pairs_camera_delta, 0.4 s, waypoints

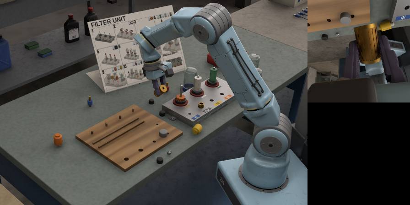R 17 -42 1729, 20 91 37, 64 -40 65, 26. Base. Camera 1918, 4 -84 -55

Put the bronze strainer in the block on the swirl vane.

position x=+69 y=-43 z=+76 rotation rx=-14.7 ry=-2.4 rz=-33.5 grip=-10 | base forward=+0 left=+0 turn_left=+0.0
